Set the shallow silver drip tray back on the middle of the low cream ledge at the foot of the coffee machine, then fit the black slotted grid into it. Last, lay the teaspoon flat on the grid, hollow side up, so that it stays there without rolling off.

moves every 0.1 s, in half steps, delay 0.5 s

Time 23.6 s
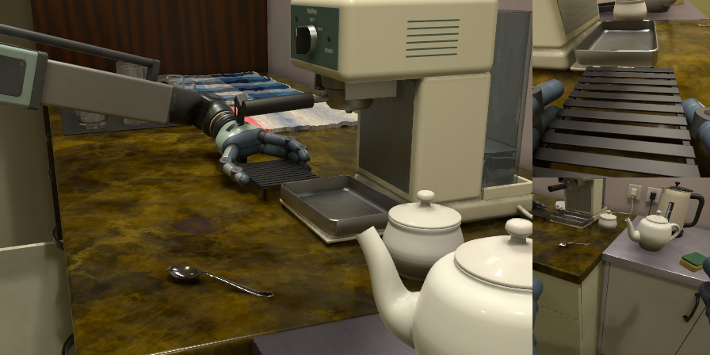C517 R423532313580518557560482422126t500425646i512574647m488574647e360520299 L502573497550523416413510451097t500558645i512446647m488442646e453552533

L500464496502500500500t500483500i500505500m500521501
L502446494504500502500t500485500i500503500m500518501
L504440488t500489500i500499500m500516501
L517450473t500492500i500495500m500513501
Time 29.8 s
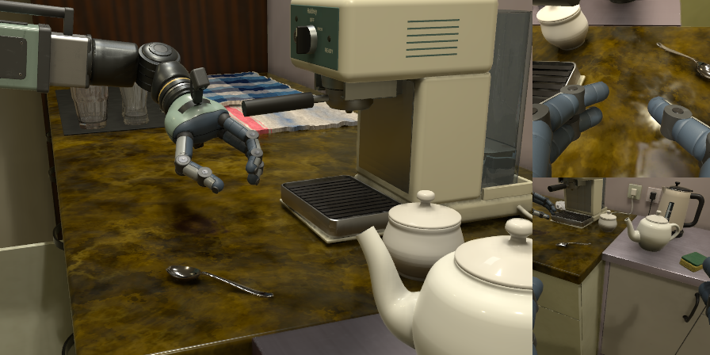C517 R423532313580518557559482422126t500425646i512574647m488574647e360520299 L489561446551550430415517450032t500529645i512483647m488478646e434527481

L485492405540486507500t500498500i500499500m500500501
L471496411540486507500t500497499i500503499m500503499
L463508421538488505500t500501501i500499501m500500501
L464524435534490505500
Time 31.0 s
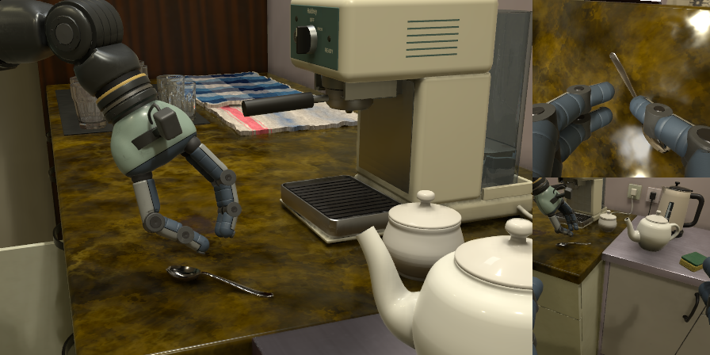C517 R423532313580518557559482422126t500425646i512574647m488574647e360520299 L484565408551585485421539452013t500516646i512486647m488486647e430514426

L496522498500496500500
L494530496
L496530498
L496526498
L498520500
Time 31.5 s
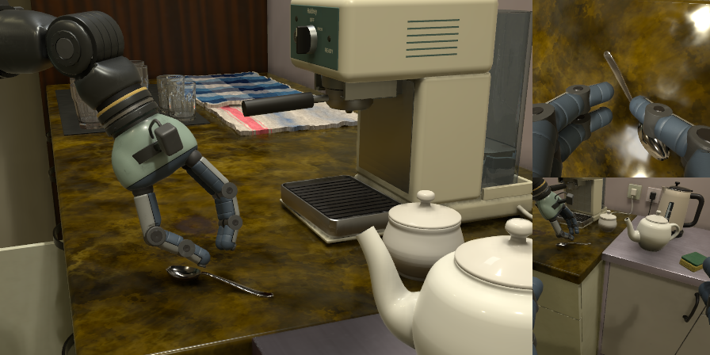C517 R423532313580518557559482422126t500425646i512574647m488574647e360520299 L484568408551585485421539452013t500516646i512486647m488485647e430516426

L500514500
hold
hold
L502504502t500497501i500505500m500506500
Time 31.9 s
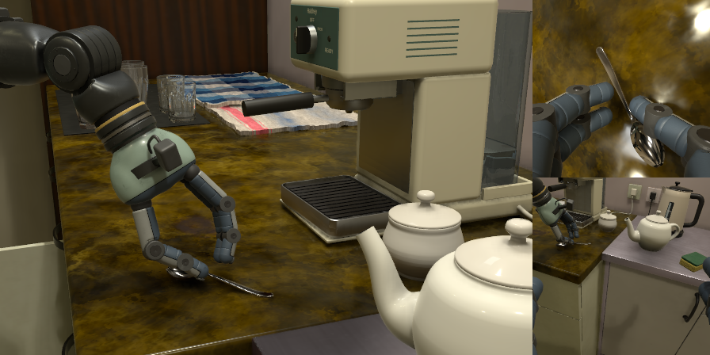C517 R423532313580518557559482422126t500425646i512574647m488574647e360520299 L483572407551585486422539451013t500516646i512486647m488485647e429519425

hold
Lt500497501i500505500m500506500
Lt500496501i500505500m500506500
R500498500 Lt500496501i500505500m500505500
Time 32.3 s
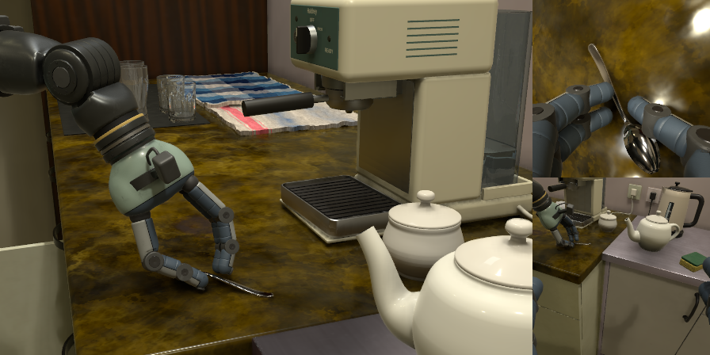C517 R422532313580518557559482422126t500425646i512574647m488574647e360520299 L483575407551585486422539451011t500514645i512486647m488485647e429521425

Lt500500499i500501500m500502499
Lt500498498i500502498m500505497
Lt500495497i500504498m500507496
Lt500496498i500502498m500505497
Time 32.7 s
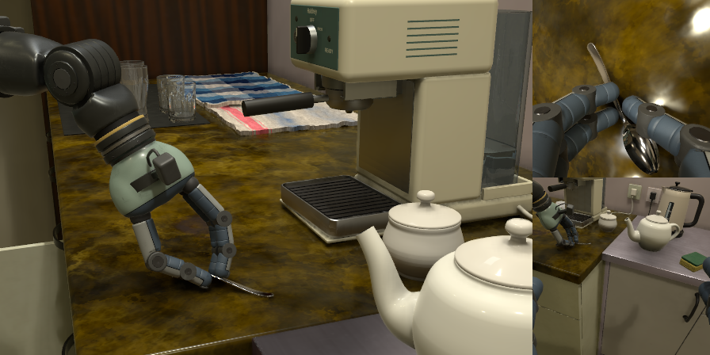C517 R422532313580518557559482422126t500425646i512574647m488574647e360520299 L483575407551585486422539451001t500509645i512491647m488491647e429521425

Lt500499500i500499500m500503499
hold
L500488500
L500472500t500498499i500501500m500504498
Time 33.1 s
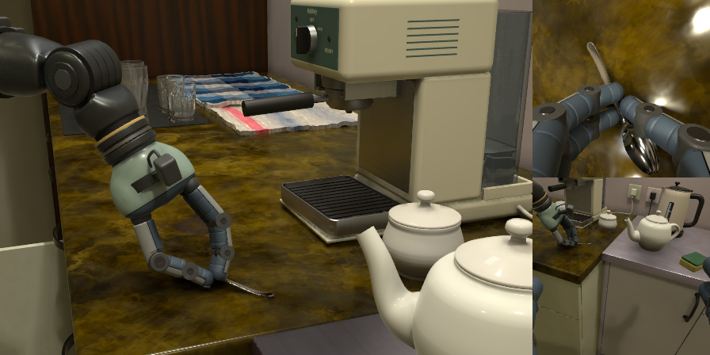C517 R423532313580518557559482422126t500425646i512574647m488574647e360520299 L483575407551585486422539451000t500507645i512494646m488493647e429521425

L500456504
L500446514498500502500
L505450538498504502500
L512460568496508504500
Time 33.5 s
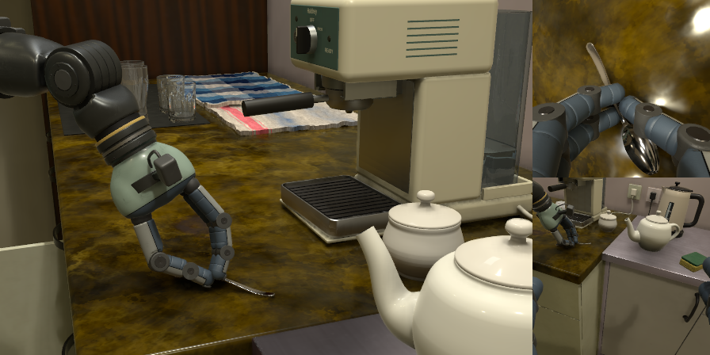C517 R423532313580518557559482422126t500425646i512574647m488574647e360520299 L483575407551585486422539451000t500507645i512494645m488492647e429521425

L517474599496510506500
L520480619494512504500
L518486631492512502500
L514488635492514498500
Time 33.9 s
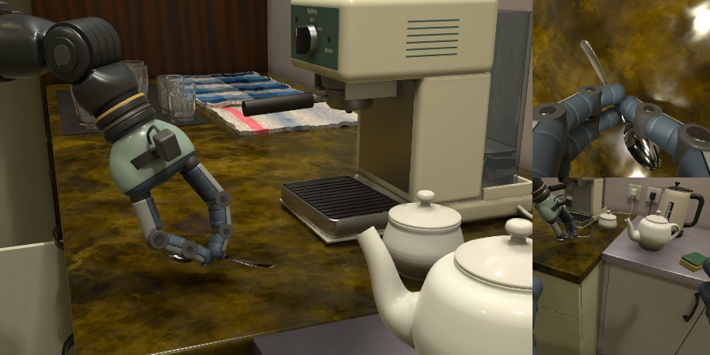C517 R423532313580518557559482422126t500425646i512574647m488574647e360520299 L483568409551585485422538451000t500507645i512495645m488493647e429517426

L509488638490514494500
L505488640490514488500
L501488638493512484500
L496490632493512482500
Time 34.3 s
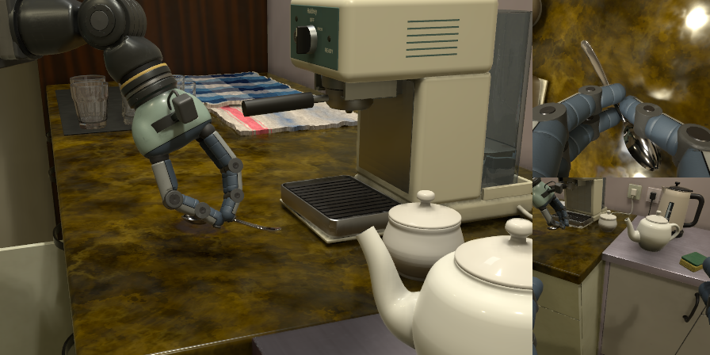C517 R423532313580518557559482422126t500425646i512574647m488574647e360520299 L486564425547586480418535455000t500507645i512495645m488493647e432512439

L492490614495510482500
L491492588497508484500
L492494558
L495496530500502494500
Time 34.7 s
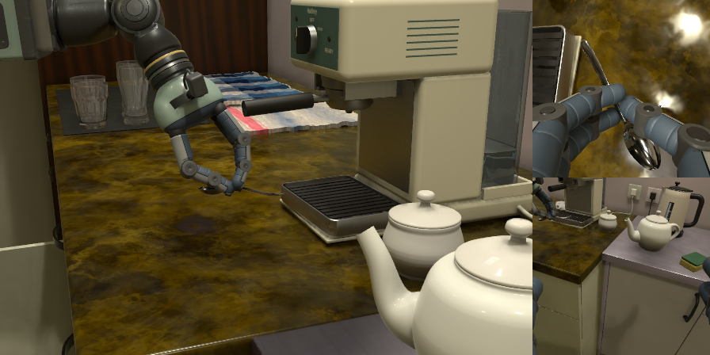C517 R423532313580518557559482422126t500425646i512574647m488574647e359520299 L488562448549582471416536460000t500507645i512495645m488493647e434512461

hold
hold
hold
hold
